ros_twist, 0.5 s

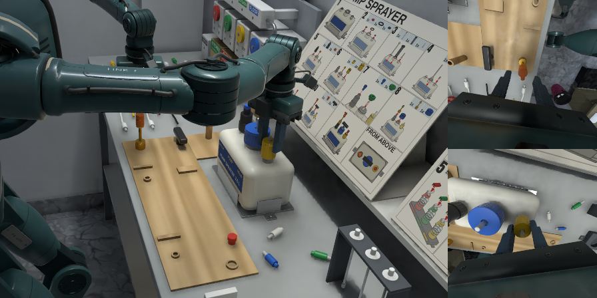R 575 -97 161, 0 0 -100, 40 -92 0, 32. L 356 212 133, 0 1 -100, -99 12 0, 46. Base. Camera 119 -933 689, 33 80 -50, 94 -35 7

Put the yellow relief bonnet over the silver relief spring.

right_twist: {linear: {x: -0.001, y: 0.000, z: -0.009}, angular: {x: 0.00, y: 0.00, z: -0.40}}
right_gripper: {position: 0.023}
left_twist: {linear: {x: 0.000, y: 0.000, z: 0.000}, angular: {x: 0.00, y: 0.00, z: 0.00}}
left_gripper: {position: 0.046}
cmd_vel: {linear: {x: 0.000, y: 0.000}, angular: {z: 0.000}}
